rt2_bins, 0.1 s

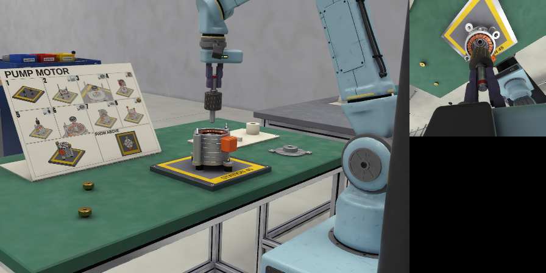R 524 -9 240, 1 1 -100, -46 -89 -1, 14. Camera -304 899 382, 66 -71 -23, -73 -69 2

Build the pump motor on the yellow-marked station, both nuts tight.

0 128 128 116 128 128 128 255
